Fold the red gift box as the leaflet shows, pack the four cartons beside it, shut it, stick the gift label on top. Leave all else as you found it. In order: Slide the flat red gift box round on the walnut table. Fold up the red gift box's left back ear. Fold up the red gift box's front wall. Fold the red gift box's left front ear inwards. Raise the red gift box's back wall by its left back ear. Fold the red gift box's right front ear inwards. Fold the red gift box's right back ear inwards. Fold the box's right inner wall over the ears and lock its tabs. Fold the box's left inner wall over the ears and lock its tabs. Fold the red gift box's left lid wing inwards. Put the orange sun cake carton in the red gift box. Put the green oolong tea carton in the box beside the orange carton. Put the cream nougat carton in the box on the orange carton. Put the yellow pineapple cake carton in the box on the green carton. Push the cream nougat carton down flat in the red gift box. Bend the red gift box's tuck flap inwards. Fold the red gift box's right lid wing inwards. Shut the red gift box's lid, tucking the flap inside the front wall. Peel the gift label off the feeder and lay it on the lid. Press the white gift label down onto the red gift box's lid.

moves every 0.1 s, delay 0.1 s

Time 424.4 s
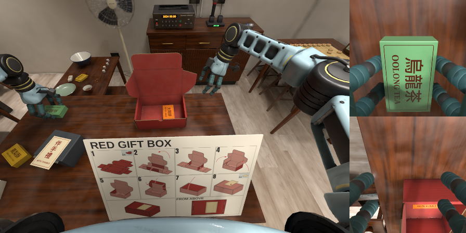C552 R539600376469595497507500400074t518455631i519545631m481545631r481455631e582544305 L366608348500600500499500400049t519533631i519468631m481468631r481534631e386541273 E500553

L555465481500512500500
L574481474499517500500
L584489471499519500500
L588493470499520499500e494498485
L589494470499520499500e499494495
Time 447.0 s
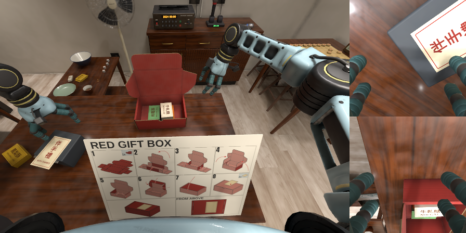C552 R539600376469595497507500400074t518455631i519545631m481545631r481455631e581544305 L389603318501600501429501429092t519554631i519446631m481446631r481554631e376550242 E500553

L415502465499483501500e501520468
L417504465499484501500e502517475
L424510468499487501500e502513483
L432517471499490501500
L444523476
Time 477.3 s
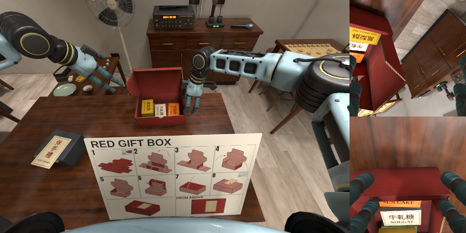C552 R517612358483599499506500400074t518455631i519545631m481545631r481456632e580542306 L435574361528582550437476574112t519566631i519434631m481434631r481566631e383534267 E500553

Rr500500501 L468520516483491491500
Rr500500501
Rr500499500
Rr500499500
Rr500499500 L500500501
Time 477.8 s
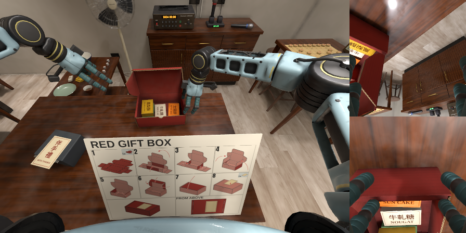C552 R517612358483599499506500400074t518455631i519545631m481545631r481456631e580542306 L425581365533587537429496570112t519566631i519434631m481434631r481566631e385535272 E500553

Rm500497501r500499500
hold
Rr500498500
Rr500498501
hold
Rm500497501 L501501501
L501502501
Rr500498500
Rr500497500
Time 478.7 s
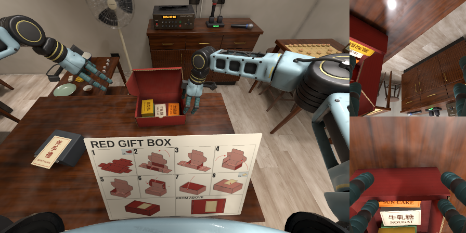C552 R517612358483599499506500400074t518455631i519545631m481545631r481456631e580542306 L425581366532587538429496570112t519566631i519434631m481434631r481566631e386535272 E500553

hold
hold
L507505513498500499500
L513511527496499498500
L518517541494498498500
L522520548494498497500
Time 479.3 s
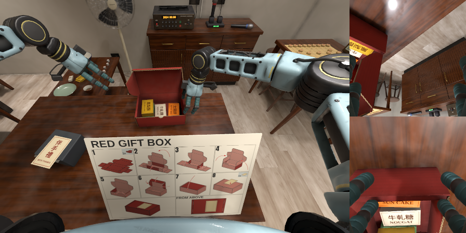C552 R518612358483599499506500400074t518455631i519545631m481545631r481455631e580542306 L427583370533588535429499570112t519566631i519434631m481434631r481566631e391534280 E500553

Rr500497501 L523521551494498497500
L526520548494498497500
Rr500496501 L531515536496498498500e549511538
L536509521498498499500e536503525
L534503505
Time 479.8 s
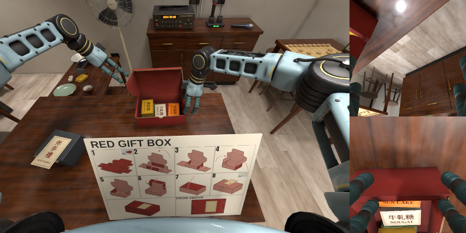C552 R517612358483599499506500400074t518455631i519545631m481545631r481456631e580541306 L436590388536589528427508568112t519566631i519434631m481434631r481566631e409539297 E500553

Rm500497501r500495500 L528499493500498500500
L516499484498493498500
L507501478495487496500
Rr500495500 L501504475492481493500
L499505474491477492500i500496498
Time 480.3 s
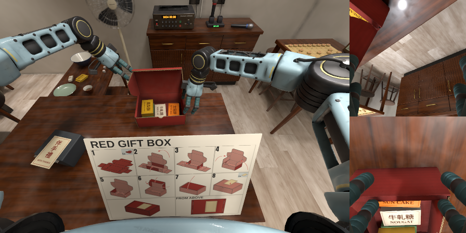C552 R517612358483599499506500400074t518455631i519545631m481545631r481456631e580542306 L445591384535589529421511561112t519566631i519438633m481434631r481566631e405535294 E500553

L500506473490476492500i500494498
L501507472492478493500i500493497
Rr500494499 L502509470495485495500i500491496m500499499e480494480
L503511468499493497500i500490496e479496478
L504515468501499499500i500490496
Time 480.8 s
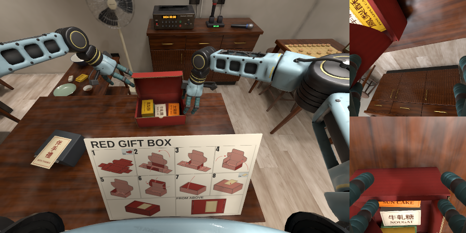C552 R518612358483599499506500400074t518455631i519545631m481545631r481456631e580542306 L444593373535588531409524534111t519566631i519438632m481435632r481566631e396533285 E500553

Rm500498501 L504519469501503500500i500490496m500498499
L504523472500506502500
Rr500498500 L503527475500508503500
Rr500501500 L503531479500511504500m500498499
Rr500502501 L503532483500512504500
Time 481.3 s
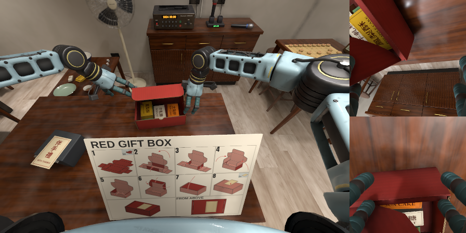C552 R518612358483599497507498400074t518455631i519545631m481545631r481451630e579542306 L445601362536588530411523539112t519566631i519432630m481432630r481566631e390536279 E500553

Rm500498502r500503501 L503524490m500502501
Rr500504501 L502514495
Rr500504501 L501506498i500496499m500505503
Rr500505500 Li500497499m500506503
L500503499500501502500m500507503
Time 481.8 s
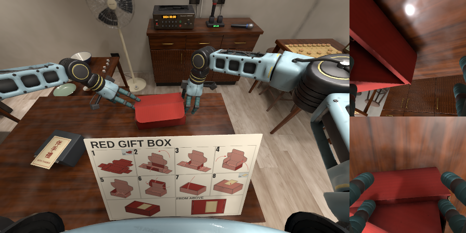C552 R518612358483599497507498400074t518455631i519545631m481545631r481452631e579542306 L446608358537589527414522546112t519566631i519432630m481429629r481566631e390538279 E500553

Rr500506500 Lm500508503
L494501499t500488500i500512500m500517502r500488500e500497499
Rr500504501 L484497498i500513500m500516502e497497495
L478483498498506505500t500489500i500513501m500516502r500489500
Rm500497501 L482462500496513510500t500490499i500512500m500515501r500490499
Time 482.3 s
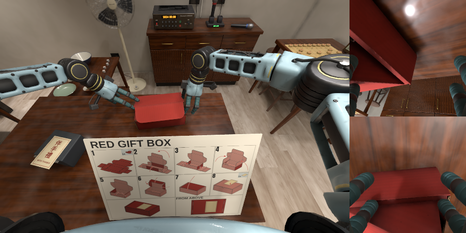C552 R517612358483599497506498400074t518455631i519545631m481545631r481455631e579542306 L443607358537589527414522547097t519555632i519442631m481439630r481556632e389537278 E500553

R500505503502499499500 L491440502493520514500t500491500i500511500m500513501r500490500
R500500508502496499500 L500425504491525517500t500498500i500504500m500504500r500497500e529467522
R501497511502495499500 L512424506490530518500t500492501i500513501m500513501r500487501e542464531
R502497510 L530432508490534517500t500498500i500502500m500502500r500498500e557466540
R503499505r500499499 L549448510490537514500t500491500i500512500m500512500r500488500e570476546
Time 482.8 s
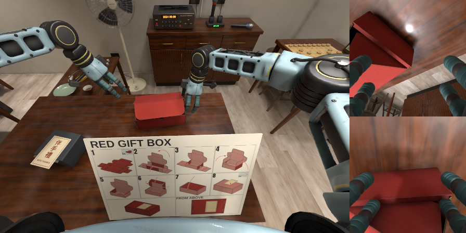C552 R517612360484599498510499401074t518455631i519545631m481546632r481458632e577542306 L441584359524597508428512568074t519545632i519455632m481454632r481545632e399526285 E500553

R503503501m500496500r500498499 L566469510490537511500t500502499i500499499m500499499r500501499e579489546
R502506499r500497499 L576485510491536508500t500502499r500502499e587501544
R502508499m500496500r500498500 L581495511491534506500e598512539
R501509499 L577500511494532504500t500501500e597518528
Rm500497500 L570502509500528503500
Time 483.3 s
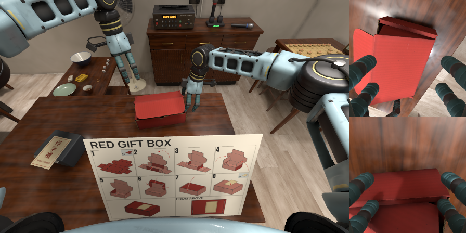C552 R518612361484599498511500401074t518455631i519545631m481545631r481455631e577543306 L466574363510599487467516593073t519545631i519456631m481456631r481544631e433526302 E500553

R501508500 L553502506503521501500i500499500
L532501503504513500500
hold
L505500500
hold
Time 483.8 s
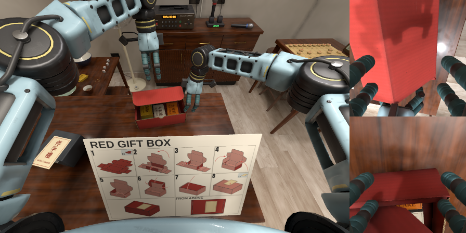C552 R518612361483599497511499401074t518455631i519545631m481545630r481455631e577543306 L482574366505599487489514598073t519545631i519455631m481455631r481545631e447529304 E500553

hold
L501510492498497501500
Rm500497502 L501520484495495501500
L501528477494493501500
L501531475494494501500
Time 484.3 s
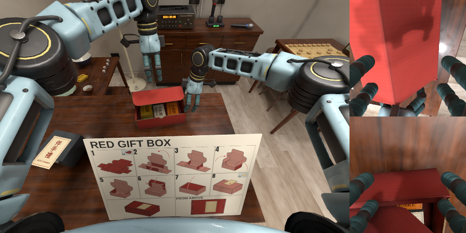C552 R518612361483599497511499401074t518455631i519545631m481545630r481455631e577543306 L483578363504599484486516598073t519545631i519455631m481455631r481545631e443529304 E500553

L502531476495496501500e479504499
Rr500499500 L503530477498498501500e481502499
L503530481503499501500e481499498
L502529486508499502500e481497497
Rm500497502 L501529493512500502500e483496496
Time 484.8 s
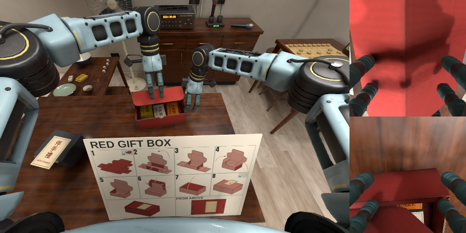C552 R518612361483599497511499401074t518455631i519545631m481545631r481455631e577543306 L484590354504598483481518597074t519545631i519455631m481455631r481545631e434529303 E500553

L500527500513500502500
L499526506511500502500
L498523510508500501500
L498522509509500502500
Rm500498501 L499521505512500502500i500503501m500503501
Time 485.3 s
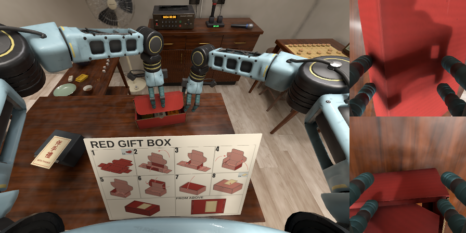C552 R518612361483599496511498401074t518455631i519545631m481544631r481455631e576543307 L483600356501600497480503598076t519545631i519453631m481453631r481545631e431529303 E500553

L500520499517500503500m500504501
L501519494520500503500i500505501m500505501
L502517491519501503500m500506501e495485494
Rm500499501 L503515489515501502500i500505500
L503511487505501501500i500505500
